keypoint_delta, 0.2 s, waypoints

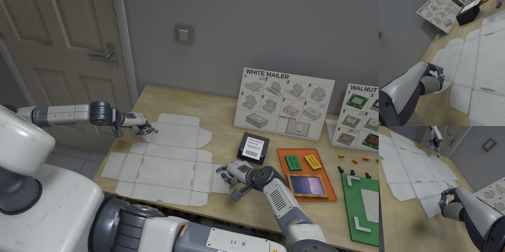R 160 856 537, -9 99 12, -49 -15 86, 0, tips 32 78 95, 28 110 122, 6 40 64, -10 38 59, -22 38 54. L -179 854 758, 13 99 7, -83 15 -53, 0, tips 33 -78 95, 28 -105 124, 5 -40 64, -10 -37 59, -22 -37 55. Base. Camera 894, 1 72 69, 100 -2 0

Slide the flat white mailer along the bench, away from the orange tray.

R496533489495499508489497504t500501499m500500500r500500500l500500500 L518533508510499504514497496t500499499i500496498m500500500r500500500l500500500
